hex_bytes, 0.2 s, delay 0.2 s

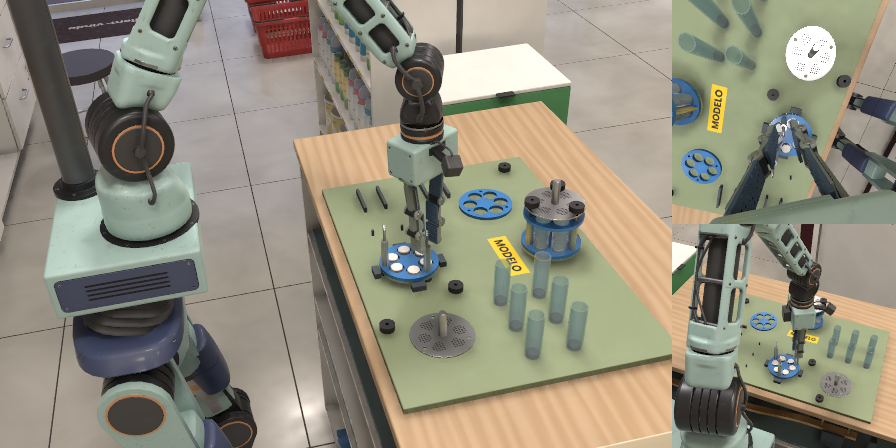R 96 730 1025, 3 100 -1, -75 2 -66, 23. Base. Camera 832, -4 56 83, 100 7 0

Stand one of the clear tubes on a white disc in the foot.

9387DB7B17FB7F07FFCD0800800800
